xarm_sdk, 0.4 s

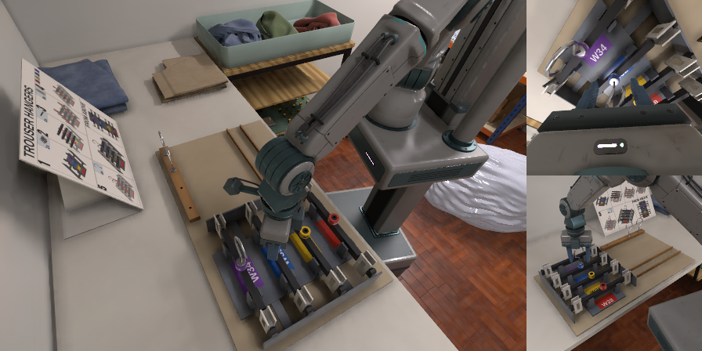R 500 354 119, -1 0 -100, -39 -92 0, 59. Base. Camera 602 630 647, -16 -64 -75, -98 20 4
arm.set_servo_cartesian([500.5, 354.1, 119.2, 179.8, 0.5, -22.8])
arm.set_gripper_position(453)
base.move(0.0, 0.0, 0.0)

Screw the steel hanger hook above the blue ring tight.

arm.set_servo_cartesian([500.9, 354.3, 119.3, 180.0, 0.4, 35.6])
